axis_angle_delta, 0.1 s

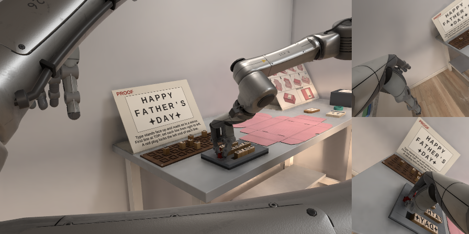R 646 -145 36, 4 0 -100, 99 -10 4, 0, tips 17 39 133, 17 64 135, 7 47 72, -11 44 63. L 584 336 280, 0 0 -100, -100 0 0, 104, tips 9 10 133, 25 -112 135, 6 -113 135, -11 -113 131. Base. Camera 142 495 364, 72 -65 -25, -68 -73 -5

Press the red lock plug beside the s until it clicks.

right position: 0.0 0.1 0.0; rotation: -0.55 0.84 0.01 0.2; gripper: 0.1; thumb: 0.0 0.0 0.0; index: -0.1 0.0 0.0; middle: 0.0 0.0 0.2; ring: 0.0 -0.1 0.2
left position: 0.1 0.0 0.0
